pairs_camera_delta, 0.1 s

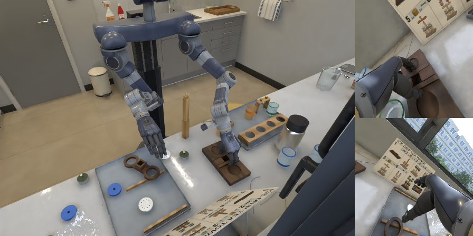R -78 125 802, 21 93 29, 43 18 -89, 96, tips 15 -12 123, 21 106 124, 4 106 125, -13 107 122, -28 104 102. L 236 193 946, 1 77 64, -46 -56 69, 63, tips 15 -7 124, 23 -85 125, 6 -86 125, -10 -40 66, -21 -39 59. Base. Camera 800, -1 -77 -64

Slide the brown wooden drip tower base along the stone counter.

R: position x=+0 y=+0 z=+0 thumb thumb_x=+0 thumb_y=+0 thumb_z=+0 index index_x=+0 index_y=+0 index_z=+0 ring ring_x=+0 ring_y=+0 ring_z=+0 | L: position x=+0 y=+2 z=+2 rotation rx=+0.0 ry=-0.4 rz=-0.3 grip=-21 thumb thumb_x=+0 thumb_y=-5 thumb_z=+0 index index_x=+0 index_y=+8 index_z=+0 middle middle_x=+0 middle_y=+8 middle_z=+0 ring ring_x=+0 ring_y=+0 ring_z=+0 little little_x=+0 little_y=+0 little_z=+0 | base forward=+0 left=+0 turn_left=+0.0
